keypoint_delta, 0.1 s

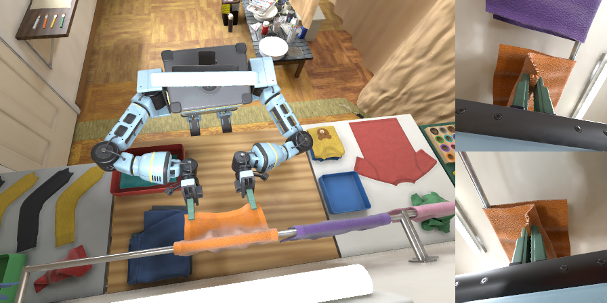R -104 749 115, 17 -31 -94, 5 95 -31, 3. L 104 749 149, 16 -30 -94, -6 -95 30, 10. Base. Camera 1835, 2 90 43, 100 -2 0

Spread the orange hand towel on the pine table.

R496458521500515495499507500 L499459522500515494499507499 B500500500
